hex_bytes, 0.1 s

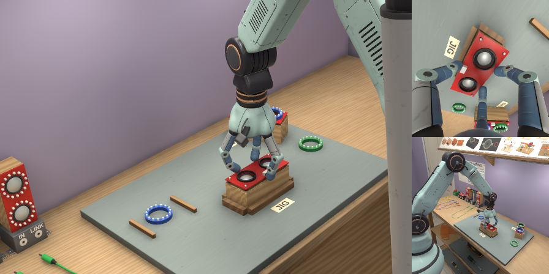R 42 684 1114, -2 100 4, -69 -5 72, 60, tips 0 -45 147, 26 22 144, -27 22 144. Base. Camera 1628, -4 48 88, 100 8 0

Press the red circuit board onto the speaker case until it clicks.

8007FD7E0800800800AE880079E80D88B82A81178D850810800800800
